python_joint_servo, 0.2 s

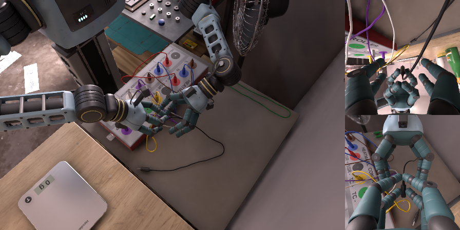R joints 103 64 -114 121 -92 33 -102, 490 -120 146, 39 56 -73, 90 -42 15, 0, tips 19 -7 130, 19 6 131, -19 14 133, -19 -9 132. L joints 64 11 -65 57 -64 73 1, 507 -94 125, -30 -81 -50, 90 -42 15, 73, tips 19 45 131, 19 -44 131, -19 -44 131, -19 44 131. Torso joints 731. Base. Camera 745 -328 751, -34 35 -87, 77 64 -4
right.servo_j([1.794, 1.120, -1.989, 2.111, -1.607, 0.582, -1.784])
right.gripper.move(0.000)
right.move_thumb(0.019, -0.007, 0.130)
right.move_index(0.019, 0.006, 0.131)
right.move_middle(-0.019, 0.014, 0.133)
right.move_ring(-0.019, -0.009, 0.132)
left.servo_j([1.114, 0.190, -1.140, 0.989, -1.110, 1.277, 0.014])
left.gripper.move(0.073)
left.move_thumb(0.019, 0.045, 0.131)
left.move_index(0.019, -0.044, 0.131)
left.move_middle(-0.019, -0.044, 0.131)
left.move_ring(-0.019, 0.044, 0.131)
torso.move(0.731)
base.move(0.000, 0.000, 0.000)

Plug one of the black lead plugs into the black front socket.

right.servo_j([1.794, 1.120, -1.989, 2.112, -1.608, 0.582, -1.783])
right.move_thumb(0.019, -0.005, 0.129)
right.move_index(0.019, 0.003, 0.129)
right.move_middle(-0.019, 0.004, 0.129)
right.move_ring(-0.019, -0.001, 0.129)
left.servo_j([1.105, 0.174, -1.149, 0.985, -1.119, 1.257, 0.014])
left.gripper.move(0.062)
left.move_thumb(0.019, 0.040, 0.131)
left.move_index(0.019, -0.039, 0.131)
left.move_middle(-0.019, -0.040, 0.131)
left.move_ring(-0.019, 0.040, 0.131)
